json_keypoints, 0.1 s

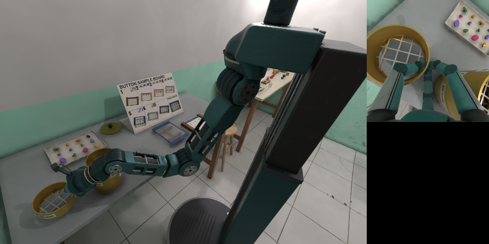R 521 354 76, 67 0 -74, -14 -98 -13, 0, tips 0 -11 151, 4 2 151, -6 4 152. Camera 26 540 666, 32 -76 -57, -89 -44 8
{"arm": {"points": [440.3, 353.9, 164.9, 522.4, 363.8, 77.4, 519.5, 344.1, 74.8], "thumb": [0.0, -10.7, 151.4], "index": [4.1, 2.4, 150.6], "middle": [-6.1, 3.5, 151.8]}}

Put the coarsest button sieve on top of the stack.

{"arm": {"points": [435.1, 349.3, 199.0, 519.1, 380.4, 114.1, 512.4, 323.6, 106.3], "thumb": [0.0, 17.5, 131.7], "index": [-27.5, -15.8, 118.6], "middle": [27.5, -16.2, 118.4]}}
